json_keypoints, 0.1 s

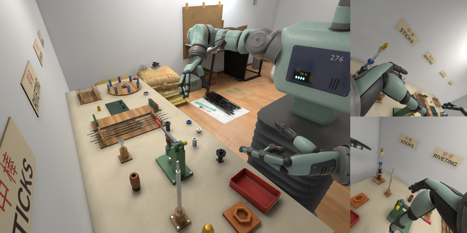R 422 -219 317, 3 43 -90, 100 4 5, 81, tips 13 -10 103, 18 89 104, 3 90 105. L 510 71 345, -8 -100 1, -98 8 19, 61, tips 13 11 103, 13 -89 104, 5 -36 62. Camera 806 206 578, -48 -70 -53, -81 58 -4
{"right": {"points": [418.8, -270.6, 425.1, 372.1, -221.3, 314.2, 472.5, -217.1, 319.4], "thumb": [12.7, -10.4, 103.3], "index": [17.8, 89.1, 104.2], "middle": [3.4, 89.7, 105.3]}, "left": {"points": [519.6, 190.7, 343.2, 470.8, 74.3, 352.5, 549.7, 67.9, 337.0], "thumb": [12.8, 10.6, 103.2], "index": [13.3, -88.9, 103.9], "middle": [5.1, -36.4, 62.3]}}

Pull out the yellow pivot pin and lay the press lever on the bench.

{"right": {"points": [418.3, -284.9, 427.8, 371.4, -238.8, 315.6, 471.8, -245.8, 315.9], "thumb": [12.6, -10.3, 103.3], "index": [17.8, 89.0, 104.3], "middle": [3.4, 89.6, 105.3]}, "left": {"points": [519.8, 190.7, 343.1, 471.0, 74.2, 352.4, 549.9, 67.9, 337.0], "thumb": [12.7, 10.3, 103.3], "index": [13.4, -89.0, 104.2], "middle": [5.1, -36.4, 62.2]}}
